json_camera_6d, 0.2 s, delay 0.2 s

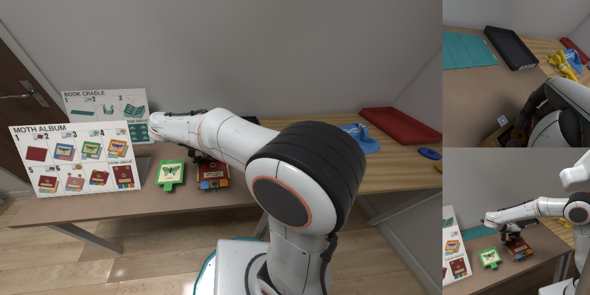R -80 54 711, 0 71 70, 84 -38 38, 7, tips 26 45 154, 26 86 155, 9 61 96, -14 57 86, -30 57 77. Base. Camera 594, 0 -71 -70
{"arm": {"position": [-0.080, 0.054, 0.711], "rotation": [-0.540, -0.591, 0.599, 0.842, -0.380, 0.383], "gripper": 0.007, "thumb": [0.026, 0.045, 0.154], "index": [0.026, 0.086, 0.155], "middle": [0.009, 0.061, 0.096], "ring": [-0.014, 0.057, 0.086], "little": [-0.030, 0.057, 0.077]}, "base": [0.000, 0.000, 0.000]}

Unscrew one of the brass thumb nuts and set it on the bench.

{"arm": {"position": [-0.077, 0.052, 0.711], "rotation": [-0.974, -0.167, 0.153, 0.226, -0.691, 0.687], "gripper": 0.000, "thumb": [0.026, 0.054, 0.151], "index": [0.026, 0.081, 0.153], "middle": [0.009, 0.063, 0.090], "ring": [-0.015, 0.058, 0.081], "little": [-0.030, 0.059, 0.072]}, "base": [0.000, 0.000, 0.000]}
